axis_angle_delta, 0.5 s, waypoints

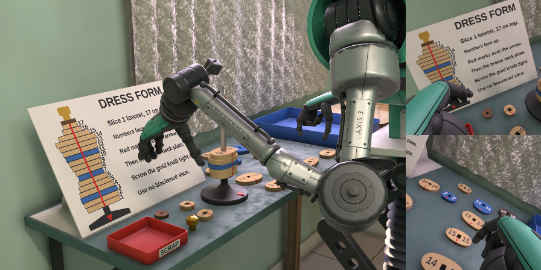R 357 -269 87, -1 27 -96, 99 14 3, 39, tips 15 9 124, 15 84 125, 6 44 74, -10 40 66, -21 39 60. L 372 312 173, 1 -39 -92, -100 -1 0, 96, tips 15 12 123, 21 -106 124, 4 -106 125, -13 -107 122, -28 -104 102. Camera -295 1054 496, 60 -75 -27, -78 -62 -2

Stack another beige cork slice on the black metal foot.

right position: -1.4 -7.7 -5.1; rotation: -0.32 0.79 0.52 2.6; thumb: 0.0 0.0 0.0; index: 0.0 0.0 0.0; middle: 0.0 0.0 0.0; ring: 0.0 0.0 -0.1; little: 0.0 0.0 0.0
left position: 0.0 0.0 0.0
